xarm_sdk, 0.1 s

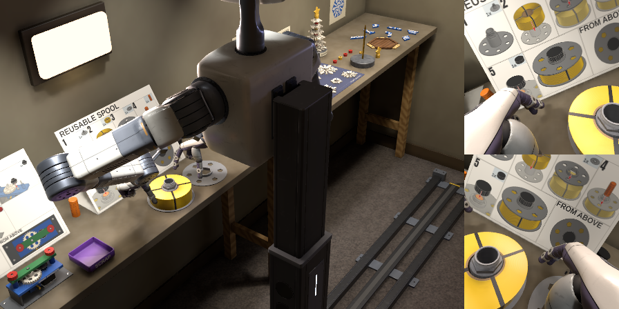R 406 -87 61, 1 26 -97, 100 6 2, 92, tips 18 -7 124, 25 96 127, 6 104 125, -10 40 66, -22 39 60. L 417 120 72, 2 -28 -96, -100 -6 0, 88, tips 15 8 124, 24 -97 127, 6 -94 125, -10 -40 66, -21 -39 59. Base. Camera -823 1100 1199, 55 -64 -54, -77 -63 -4
right.set_servo_cartesian([406.2, -87.3, 61.2, 178.7, -15.1, 93.9])
right.set_gripper_position(818)
right.move_thumb(17.6, -7.4, 124.1)
right.move_index(24.5, 96.4, 126.5)
right.move_middle(6.1, 103.5, 125.4)
right.move_ring(-10.2, 40.2, 66.4)
right.move_little(-21.6, 39.0, 60.1)
left.set_servo_cartesian([417.4, 120.0, 71.9, 180.0, -16.3, -86.3])
left.set_gripper_position(783)
left.move_thumb(15.5, 7.8, 124.1)
left.move_index(23.7, -97.0, 126.9)
left.move_middle(5.9, -94.2, 125.3)
left.move_ring(-10.2, -39.8, 65.9)
left.move_little(-21.1, -39.1, 59.3)
base.move(0.0, 0.0, 0.0)

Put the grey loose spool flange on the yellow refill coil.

right.set_servo_cartesian([407.7, -121.4, 72.8, 178.7, -8.2, 101.4])
right.set_gripper_position(624)
right.move_thumb(15.3, 5.0, 124.2)
right.move_index(23.5, 88.4, 125.5)
right.move_middle(6.1, 91.5, 125.5)
right.move_ring(-10.2, 40.3, 66.5)
right.move_little(-21.4, 39.0, 60.1)
left.set_servo_cartesian([447.7, 168.5, 90.5, 179.9, -10.7, -87.3])
left.set_gripper_position(764)
left.move_thumb(15.5, 8.1, 123.9)
left.move_index(23.4, -104.0, 124.8)
left.move_middle(5.9, -82.2, 125.3)
left.move_ring(-10.2, -39.8, 66.2)
left.move_little(-20.7, -39.1, 59.3)
base.move(0.1, 0.0, 0.0)
